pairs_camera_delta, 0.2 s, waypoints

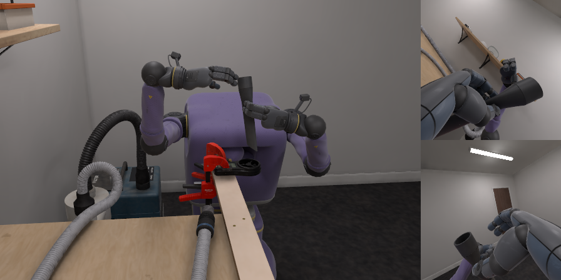R 40 -165 1033, 80 27 54, 58 -10 -81, 65, tips 17 0 105, 26 80 107, 7 80 107. L 117 -100 1071, -81 -35 47, 55 -16 82, 8, tips 16 -29 105, 26 -53 106, 7 -53 106. Camera 1491, 1 -93 -36

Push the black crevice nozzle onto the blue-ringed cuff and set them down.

R: position x=-10 y=+33 z=-11 rotation rx=-7.1 ry=-2.2 rz=+4.1 grip=-1 thumb thumb_x=+0 thumb_y=+0 thumb_z=+0 index index_x=+0 index_y=+0 index_z=+0 middle middle_x=+0 middle_y=+0 middle_z=+0 | L: position x=+13 y=+14 z=+2 rotation rx=+8.4 ry=-0.2 rz=-1.9 grip=-8 thumb thumb_x=+7 thumb_y=-38 thumb_z=-23 index index_x=+0 index_y=+28 index_z=-18 middle middle_x=+0 middle_y=+17 middle_z=-8
